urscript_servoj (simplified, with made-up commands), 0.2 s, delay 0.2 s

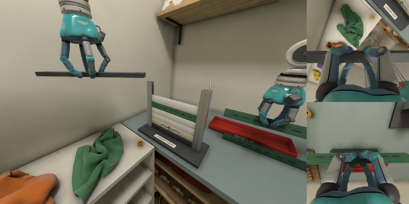R joints 49 92 -65 108 91 -69 37, 384 -474 174, 2 1 -100, 99 -15 1, 11, tips 0 -12 123, 12 0 122, 0 13 123, -13 0 122. L joints 94 37 -70 82 -82 95 1, 495 94 338, 1 -1 -100, 44 -90 1, 36, tips 0 25 122, 25 0 122, 0 -25 122, -24 0 122. Torso joints 512. Base. Head -12 21. Camera 167 -19 365, 91 -19 -36, -20 -98 0
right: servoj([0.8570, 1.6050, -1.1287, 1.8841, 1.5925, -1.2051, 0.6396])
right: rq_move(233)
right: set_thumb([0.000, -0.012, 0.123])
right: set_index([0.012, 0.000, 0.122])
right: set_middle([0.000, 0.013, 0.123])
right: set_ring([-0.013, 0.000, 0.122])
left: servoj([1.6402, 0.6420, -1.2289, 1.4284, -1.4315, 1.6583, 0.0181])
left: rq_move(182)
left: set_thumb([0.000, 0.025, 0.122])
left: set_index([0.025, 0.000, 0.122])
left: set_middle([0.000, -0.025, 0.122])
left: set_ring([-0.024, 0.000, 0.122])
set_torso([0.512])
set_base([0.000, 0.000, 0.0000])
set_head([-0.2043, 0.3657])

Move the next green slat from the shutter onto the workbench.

right: servoj([0.7244, 1.4760, -1.1875, 1.7161, 1.4886, -1.0429, 0.5729])
right: rq_move(255)
right: set_thumb([0.000, 0.007, 0.111])
right: set_index([-0.014, 0.000, 0.104])
right: set_middle([0.000, -0.014, 0.104])
right: set_ring([0.012, 0.000, 0.105])
left: servoj([1.6407, 0.6425, -1.2285, 1.4288, -1.4310, 1.6591, 0.0184])
left: rq_move(211)
left: set_thumb([0.000, 0.004, 0.112])
left: set_index([-0.003, 0.004, 0.107])
left: set_middle([-0.002, 0.003, 0.107])
left: set_ring([0.006, 0.004, 0.105])
set_base([0.000, 0.000, 0.0001])
